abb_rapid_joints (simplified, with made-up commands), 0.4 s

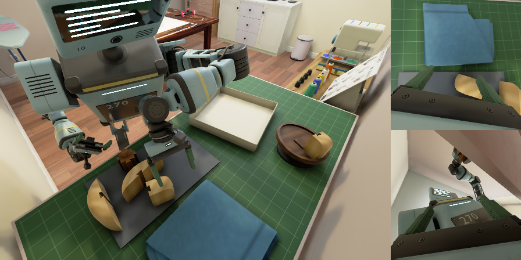R joints -22 22 -5 122 -16 77 -32, 187 -183 834, 44 57 69, 4 75 -66, 110. L joints 143 21 -101 106 -102 82 92, 556 60 938, 48 5 -88, 11 -99 0, 100. Torso joints 318. Base. Camera 841 -10 1416, -64 30 -71, 43 90 -1
T_ROB_R: MoveAbsJ [-22.5,22.0,-4.7,121.8,-16.4,76.6,-32.2], v10, fine, tool0;
T_ROB_R: g_MoveTo 110.0;
T_ROB_L: MoveAbsJ [142.7,21.5,-100.7,105.7,-102.1,82.1,91.5], v10, fine, tool0;
T_ROB_L: g_MoveTo 100.1;
Set_torso [317.9];
Set_base [0.0,0.0,0.0];

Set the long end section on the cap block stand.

T_ROB_L: MoveAbsJ [140.2,14.6,-99.6,102.6,-102.5,80.8,90.1], v150, fine, tool0;
